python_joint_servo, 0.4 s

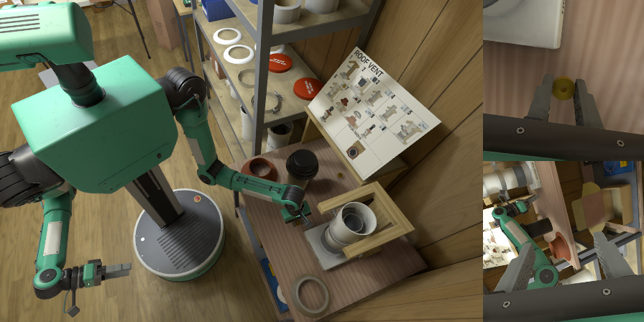R joints -35 3 26 133 80 -88 16, 286 -219 922, 38 81 -44, -22 -38 -90, 68. L joints 9 -3 22 98 -6 -90 -47, 538 397 778, 24 10 -97, -39 -90 -19, 24. Torso joints 735. Base. Camera 665 -17 1813, -43 35 -83, 65 76 -1
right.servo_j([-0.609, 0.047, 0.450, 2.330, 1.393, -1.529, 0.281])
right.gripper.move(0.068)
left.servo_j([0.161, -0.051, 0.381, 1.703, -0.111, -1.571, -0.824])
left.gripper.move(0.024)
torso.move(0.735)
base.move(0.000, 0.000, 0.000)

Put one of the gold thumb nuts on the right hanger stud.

right.servo_j([-0.609, 0.047, 0.450, 2.332, 1.393, -1.530, 0.283])
left.servo_j([0.217, -0.043, 0.039, 1.624, -0.647, -1.351, -0.685])
left.gripper.move(0.000)
